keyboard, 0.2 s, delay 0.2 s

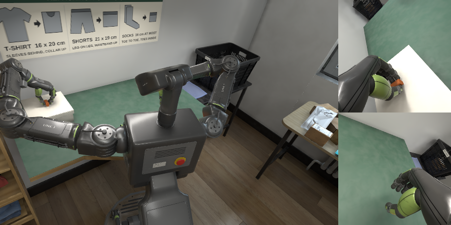R 67 696 994, 1 100 0, 1 0 100, 35, tips 15 22 125, 21 72 126, 4 72 125, -12 73 121, -27 74 110. L -500 716 876, -3 100 -2, -81 -4 -59, 10, tips 16 -33 125, 21 -58 125, 4 -58 125, -12 -73 121, -28 -75 109. Base. Camera 820, 10 61 78, 99 -16 0

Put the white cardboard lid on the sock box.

L> f6 x10
